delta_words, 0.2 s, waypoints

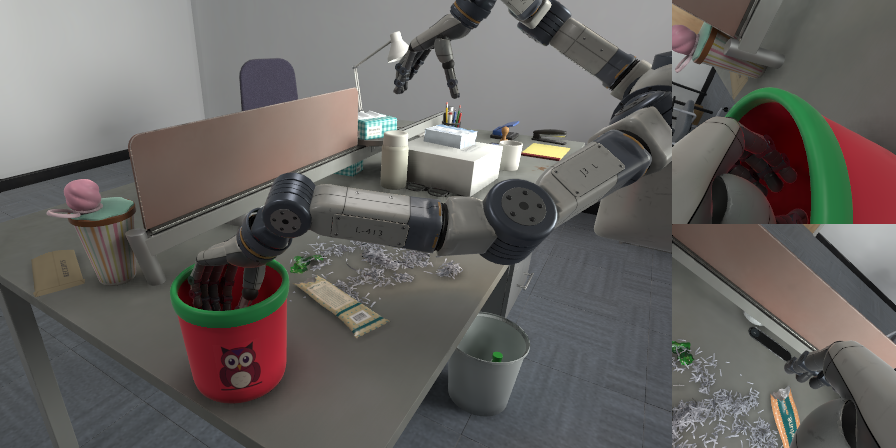R 176 122 898, 0 100 0, -83 0 56, 96, tips 15 -12 123, 21 106 124, 4 106 125, -13 107 122, -28 104 102. L -155 387 539, -22 96 -19, 66 1 -75, 23, tips 15 -28 124, 21 -66 125, 4 -66 125, -12 -66 122, -27 -68 110. Camera 496, 0 41 91, 100 0 0

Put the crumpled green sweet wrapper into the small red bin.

R right 0 L up 30 open 19t500512500i500488500m500488500r500487500l500488500
